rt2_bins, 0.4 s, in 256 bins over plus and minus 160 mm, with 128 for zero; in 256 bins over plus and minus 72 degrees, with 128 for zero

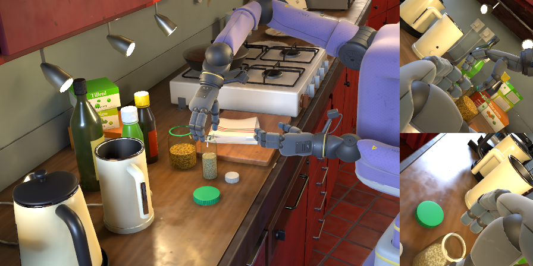R 512 -471 139, 0 1 -100, 100 9 0, 56, tips 17 5 106, 26 76 106, 7 76 106. L 408 -341 133, -27 -96 0, -96 27 0, 66, tips 17 1 106, 26 -81 107, 7 -81 107. Camera 1391 261 666, -69 -59 -42, -63 77 -5

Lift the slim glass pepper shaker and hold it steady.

0 128 128 122 128 128 128 83 128 128 128 128 128 128 128 128 128 128 128 128 128 128 128 50 128 128 128 128 128 128 128 128 128
